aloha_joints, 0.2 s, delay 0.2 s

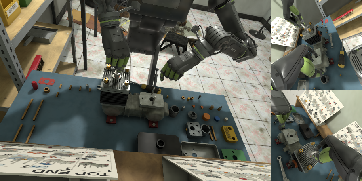R joints 113 55 -119 128 64 -49 54, 431 -147 250, 0 0 -100, 87 50 0, 0, tips 14 36 124, 16 56 126, 6 45 63, -10 43 56, -22 42 51. L joints 40 40 -46 124 67 -77 -8, 370 73 182, 0 0 -100, -31 95 0, 39, tips 15 -10 124, 15 -84 125, 7 -43 74, -10 -40 66, -21 -39 60. Torso joints 454. Base. Camera 892 -154 662, -66 13 -74, -1 98 18
[0.705, 0.701, -0.810, 2.165, 1.172, -1.346, -0.136, 0.41, 0.015, -0.010, 0.124, 0.015, -0.084, 0.125, 0.007, -0.043, 0.074, -0.010, -0.040, 0.066, -0.021, -0.039, 0.060, 1.977, 0.960, -2.070, 2.231, 1.123, -0.847, 0.941, 0.00, 0.014, 0.036, 0.124, 0.016, 0.056, 0.126, 0.006, 0.045, 0.063, -0.010, 0.043, 0.056, -0.022, 0.042, 0.051, 0.454, 0.000, 0.000, 0.000]

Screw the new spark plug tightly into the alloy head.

[0.705, 0.701, -0.810, 2.165, 1.172, -1.346, -0.136, 0.41, 0.015, -0.009, 0.125, 0.015, -0.084, 0.125, 0.007, -0.043, 0.074, -0.010, -0.040, 0.065, -0.021, -0.039, 0.060, 1.965, 0.946, -2.056, 2.252, 1.068, -0.909, 1.063, 0.00, 0.019, 0.059, 0.114, 0.021, 0.031, 0.115, 0.006, 0.045, 0.063, -0.010, 0.043, 0.056, -0.022, 0.042, 0.051, 0.454, 0.000, 0.000, 0.000]
